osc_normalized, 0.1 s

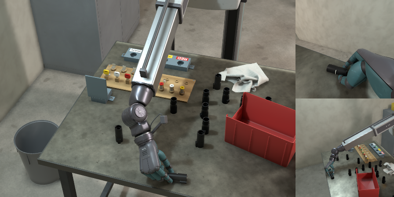R 897 156 8, -7 61 -79, 99 13 0, 5, tips 15 27 122, 16 62 122, 6 33 80, -8 30 73, -17 31 64. Base. Camera 1830 418 1192, -71 -25 -66, -31 95 -3

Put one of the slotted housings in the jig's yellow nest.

[0.000, 0.000, 0.000, 0.000, 0.000, 0.000, 1.00, 0.000, 0.000, 0.000, 0.001, 0.006, -0.001, 0.000, -0.003, -0.008, 0.000, -0.002, -0.007, 0.002, 0.000, -0.011, 0.000, 0.000, 0.000]
